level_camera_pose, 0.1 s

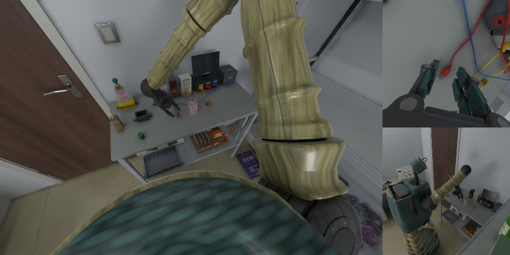R -111 557 570, 34 90 28, 69 -44 58, 42. Base. Head -20 52. Camera 614, 0 79 62, 100 0 0
R472639392534590528569456558042 B500500500 E500500

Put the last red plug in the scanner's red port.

R473640393532591527570458558033
